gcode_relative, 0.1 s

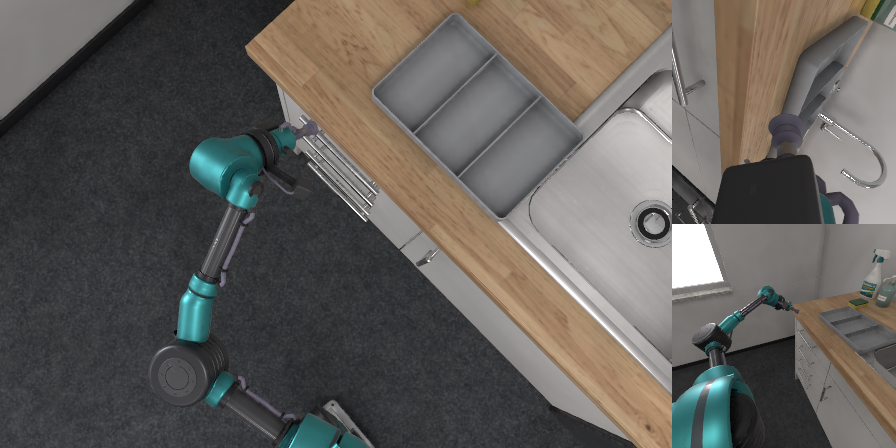R 508 -504 965, -16 -82 -56, 44 -56 70, 40. Camera 288 -334 2017, 8 -8 -99, -70 -72 0

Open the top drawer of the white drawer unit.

G91 G1 X8.2 Y0.8 Z-14.8 A-3.4 B1.2 C1.2 S40.0
